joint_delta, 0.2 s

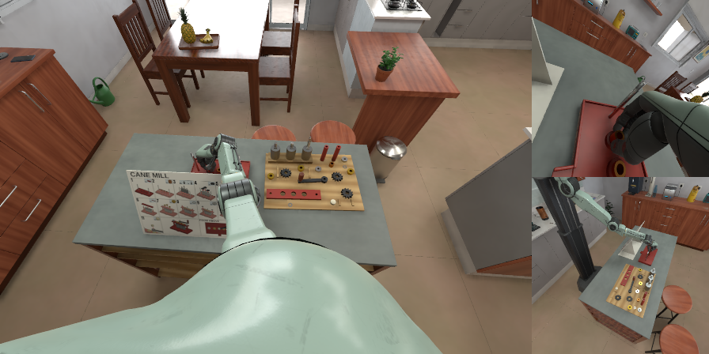R joints -26 44 32 32 -50 -54, 677 407 57, -1 3 -100, 41 91 2, 12, tips 19 42 148, 29 74 150, 6 72 149, -14 52 67. Torso joints 812. Base. Head 11 56. Camera 101 13 921, 55 11 -83, 19 -98 0

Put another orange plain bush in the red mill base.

R500507483504509493488t503534485i497477491m500485493r500500500 B500500500
